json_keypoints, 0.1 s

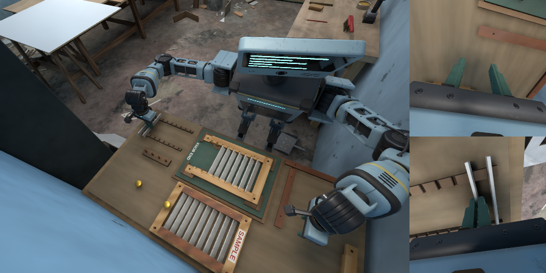R 413 -537 901, 0 -1 -100, -5 -100 1, 4. L 617 243 1006, 1 0 -100, -100 5 -1, 45. Base. Camera 811 25 1675, -48 -28 -83, -42 91 -6
{"right": {"points": [413.0, -536.8, 1020.9, 413.8, -525.6, 900.8, 412.6, -549.4, 900.9]}, "left": {"points": [616.7, 243.2, 1126.5, 584.8, 245.0, 1006.3, 650.0, 241.5, 1006.7]}, "base": [0.0, 0.0, 0.000]}

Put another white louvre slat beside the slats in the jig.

{"right": {"points": [412.9, -536.9, 1032.9, 413.7, -527.5, 912.8, 412.7, -547.5, 912.9]}, "base": [0.1, -0.1, 0.000]}
